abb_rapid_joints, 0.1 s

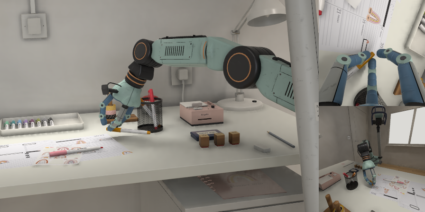R joints -31 54 28 9 59 29, 674 446 42, 28 43 -86, 96 -11 25, 14, tips 0 -12 146, 17 10 147, -10 7 149. Torso joints 27. Camera -855 698 423, 95 -25 -21, -26 -97 -2
MoveAbsJ [-30.6,53.6,28.4,8.8,58.6,28.5], vmax, fine, tool0;
g_MoveTo 13.6;
Set_thumb [0.0,-12.0,146.5];
Set_index [17.0,10.2,146.6];
Set_middle [-10.5,6.8,148.9];
Set_torso [26.6];

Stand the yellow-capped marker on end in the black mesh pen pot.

MoveAbsJ [-30.3,50.9,32.7,10.3,56.2,27.9], vmax, fine, tool0;
g_MoveTo 0.0;
Set_thumb [0.0,-7.3,144.3];
Set_index [16.9,10.2,146.6];
Set_middle [-3.3,-1.6,144.2];
